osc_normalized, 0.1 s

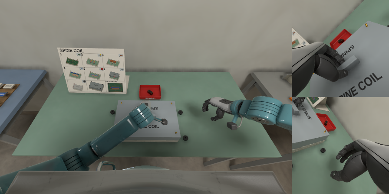R 375 -308 163, 0 0 -100, 94 34 0, 36, tips 15 21 124, 24 72 125, 6 72 126. L 397 -3 108, 0 -1 -100, -100 0 0, 12, tips 15 -33 124, 24 -60 126, 6 -61 125. Base. Head 0 53. Camera 101 0 667, 60 0 -80, 0 -100 0

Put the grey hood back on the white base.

[0.000, 0.000, 0.000, 0.000, 0.000, 0.000, 0.25, 0.000, 0.000, 0.000, 0.000, 0.000, 0.000, 0.000, 0.000, 0.000, 0.000, -0.001, -0.006, 0.000, 0.000, 0.000, 0.99, 0.000, 0.000, 0.000, 0.000, 0.000, 0.000, 0.000, 0.000, 0.000, 0.000, 0.000, 0.000, 0.000, 0.000]
